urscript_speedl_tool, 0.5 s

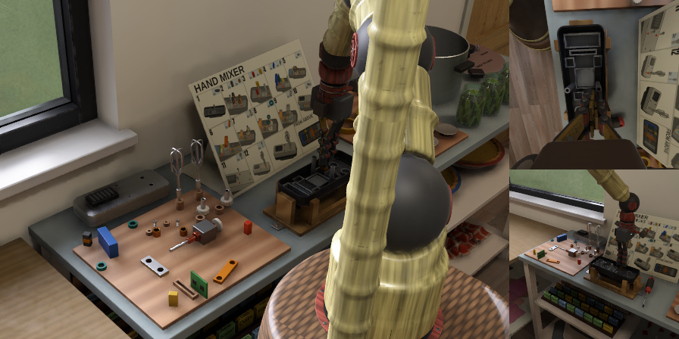R 214 919 1475, -1 100 0, -70 0 71, 0. Base. Camera 1038, 2 55 84, 100 -5 0

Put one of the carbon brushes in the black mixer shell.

speedl(in_tool([-0.001, 0.001, -0.004, 0.00, 0.00, 0.00]), a=5)
rq_move(205)
set_base([0.000, 0.000, 0.000])
